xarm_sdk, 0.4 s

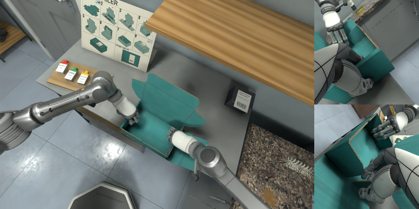R 632 -262 41, 37 -8 -93, 21 98 0, 21, tips 16 32 134, 25 69 135, 6 70 136, -12 70 131. L 646 -12 29, -3 -10 -99, 28 96 -10, 4, tips 17 -43 132, 25 -63 135, 7 -63 133, -10 -62 131. Base. Camera 452 -132 738, 41 2 -91, 31 -94 12
right.set_servo_cartesian([632.4, -262.4, 41.4, 180.0, 22.2, 167.8])
right.set_gripper_position(173)
right.move_thumb(15.5, 32.3, 134.5)
right.move_index(24.5, 69.4, 135.5)
right.move_middle(6.2, 69.8, 135.6)
right.move_ring(-11.5, 70.5, 131.0)
left.set_servo_cartesian([646.5, -12.3, 29.4, -174.0, 0.1, 163.8])
left.set_gripper_position(31)
left.move_thumb(17.5, -43.0, 132.4)
left.move_index(25.1, -63.2, 134.6)
left.move_middle(6.7, -62.8, 133.1)
left.move_ring(-10.1, -61.9, 130.8)
base.move(0.0, 0.0, 0.0)

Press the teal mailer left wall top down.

right.set_servo_cartesian([631.9, -262.4, 39.1, 179.9, 22.2, 167.3])
right.set_gripper_position(46)
right.move_thumb(16.9, 39.6, 134.5)
right.move_index(24.5, 61.3, 135.5)
right.move_middle(6.2, 60.3, 135.6)
right.move_ring(-11.5, 64.7, 131.0)
left.set_servo_cartesian([646.5, -12.4, 29.4, -173.9, 0.1, 163.8])
left.set_gripper_position(0)
left.move_thumb(9.4, -58.5, 126.6)
left.move_index(23.3, -54.2, 131.7)
left.move_middle(6.3, -58.8, 131.1)
left.move_ring(-10.1, -59.9, 129.8)
